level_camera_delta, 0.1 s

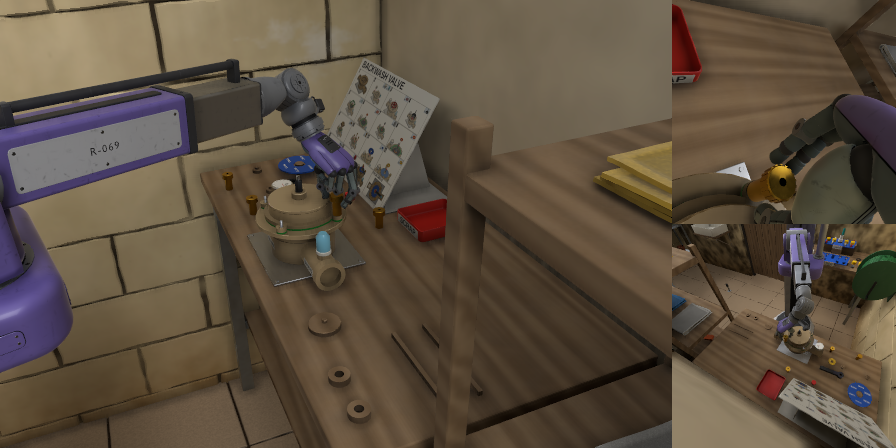R -22 549 1094, -9 100 4, 84 10 -53, 34, tips 15 23 122, 24 72 123, 6 72 123, -8 30 72, -17 31 63. Base. Camera 694, -2 49 87, 100 4 0

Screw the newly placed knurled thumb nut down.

R500499500501438499499t500501500i500500500m500500500r500501503l500500505 B500500500
